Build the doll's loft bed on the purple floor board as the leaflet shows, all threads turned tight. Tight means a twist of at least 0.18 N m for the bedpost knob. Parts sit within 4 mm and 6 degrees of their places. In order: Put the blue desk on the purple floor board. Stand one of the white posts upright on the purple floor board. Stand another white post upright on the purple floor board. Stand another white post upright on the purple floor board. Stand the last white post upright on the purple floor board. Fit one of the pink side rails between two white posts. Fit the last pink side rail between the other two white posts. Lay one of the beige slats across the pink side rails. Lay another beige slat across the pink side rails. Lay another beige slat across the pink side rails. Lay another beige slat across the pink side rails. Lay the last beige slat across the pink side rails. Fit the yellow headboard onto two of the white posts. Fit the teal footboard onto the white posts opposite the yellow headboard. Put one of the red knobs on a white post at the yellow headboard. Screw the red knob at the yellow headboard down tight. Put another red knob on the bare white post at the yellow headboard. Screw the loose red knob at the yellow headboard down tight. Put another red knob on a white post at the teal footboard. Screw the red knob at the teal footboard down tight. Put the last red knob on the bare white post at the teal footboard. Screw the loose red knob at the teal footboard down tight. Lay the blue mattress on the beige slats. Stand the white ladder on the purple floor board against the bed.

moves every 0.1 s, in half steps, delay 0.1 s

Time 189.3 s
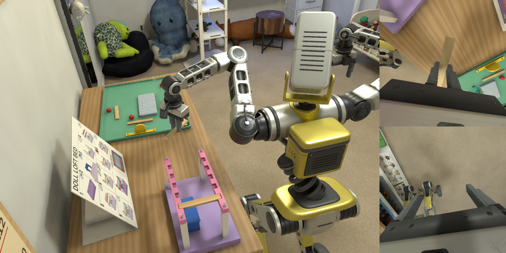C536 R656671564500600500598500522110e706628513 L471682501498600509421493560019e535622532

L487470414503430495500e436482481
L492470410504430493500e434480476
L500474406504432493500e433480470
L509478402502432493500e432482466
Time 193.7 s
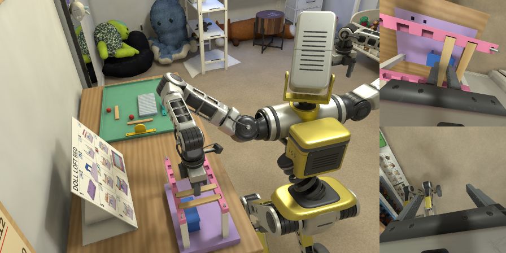C536 R656671564500600500598500522110e706628513 L489680415500600501524501403019e473622485

hold
hold
L500502500500500500512
hold
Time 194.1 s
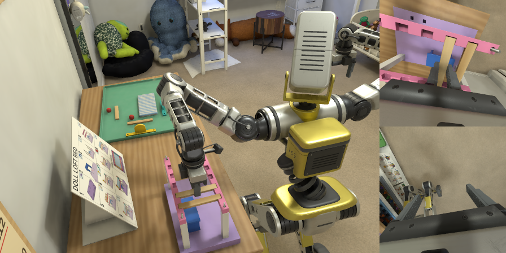C536 R656671564500600500598500522110e706628513 L489680415500600500524500403019e473623485

hold
hold
Le505494503
Le520472505
Le537450504
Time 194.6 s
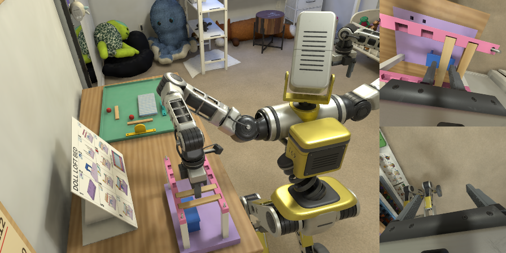C536 R656671564500600500598500522110e706628513 L489681415500600500524500403031e473622485

Le546442501
Le549442496
Le550444494
L499490502e545456497
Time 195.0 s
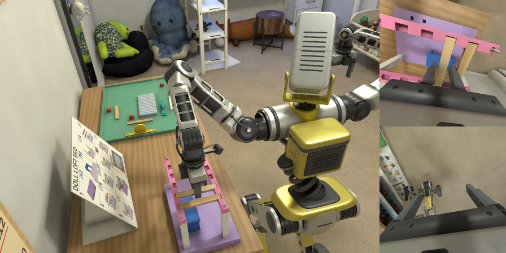C536 R656671564500600500598500522110e706628513 L489681415500600500524500403031e482610485

L499472504500504500500e531476507
L499462517500514500500
L495470541500534500500
L490480559500552500500
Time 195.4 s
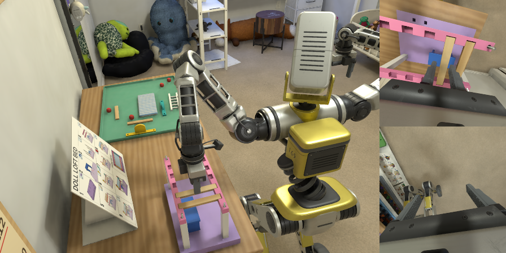C536 R656671564500600500598500522110e706628513 L489677416500600500521500402031e490604487

L482486568500562500500
L473490571500568500500e560492555
L465492573500570500500e562492548
L464492575500570500500e561496543
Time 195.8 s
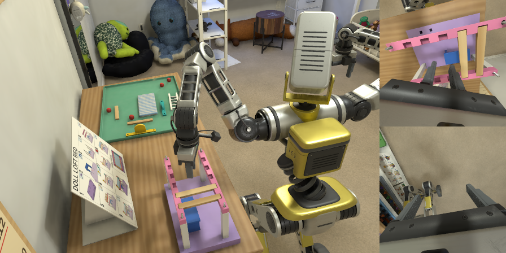C536 R656671564500600500598500522110e706628513 L486672429500600500481500402031e501602500

L465492581500570500500e562498540
L472492588502568499500e565500537
L478492594502568499500e568504534
L479500598501570502500e568506532
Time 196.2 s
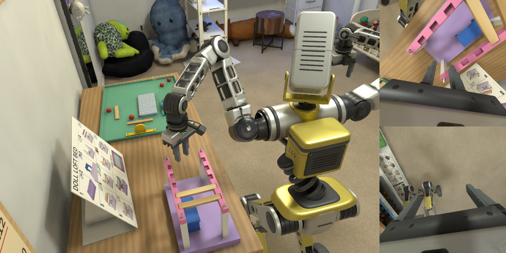C536 R656671564500600500598500522110e706628513 L478670449500600499428500430031e515602510

L479512600501570502500e560508526
L484522601502568499500e552510520
L488526601502568499500e549512517
L496528599502570501500e548510513
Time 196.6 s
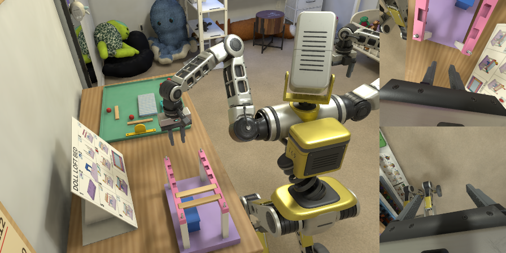C536 R656671564500600500598500522110e706628513 L474673471500600499403500477031e529604516

L504528597502570501500e547508511
L511528593502568499500e546508507
L517528587502568499500e542508502
L521530577502570501500e539496491
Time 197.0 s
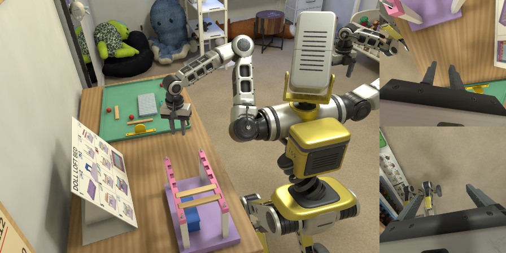C536 R656671564500600500598500522110e706628513 L474679493500600499405501530031e539607519

L523528570502570501500e530474468
L520528569502570499500e516470462
L511528574502570499500e500484479
L501528581502568499500e489498499
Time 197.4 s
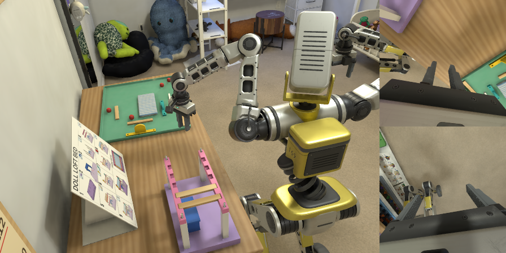C536 R656671564500600500598500522110e706628513 L479686509500600499434500575031e546604514

L495528583500568500500e480504510
L493528583500570500500
L491530584502570499500
L490530586502568499500
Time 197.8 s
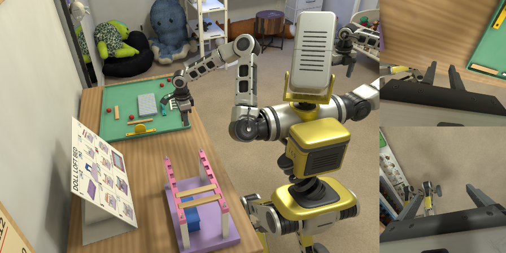C536 R656671564500600500598500522110e706628513 L478692527500600499482501598031e542604516

L490528586502568499500
L491528584502570499500
L491530584502570501500
L491530584501568502500e474538533
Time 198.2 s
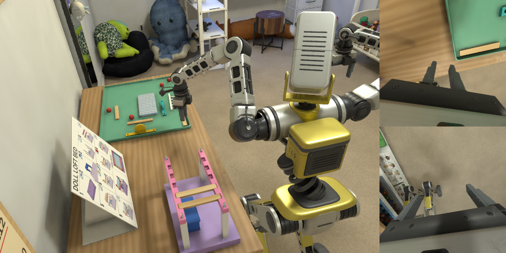C536 R656671564500600500598500522110e706628513 L477698546501600500535500594031e534608521

L491528584500568500500e486554544
L489528584502568499500e491564547
L489528584502570499500e490570545
L492528579500566500500e489572539
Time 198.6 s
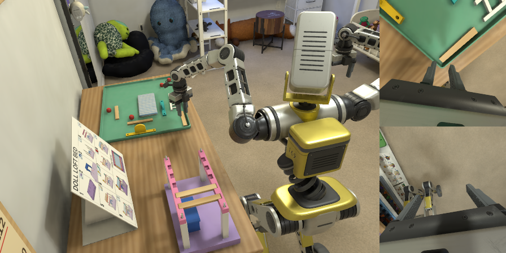C536 R656671564500600500598500522110e706628513 L475705565500600500578500563031e530620530

L494526566501556502500e486560529
L494524552502542501500e485546519
L496522535502528499500e489540514
L497522520502516499500e495530510
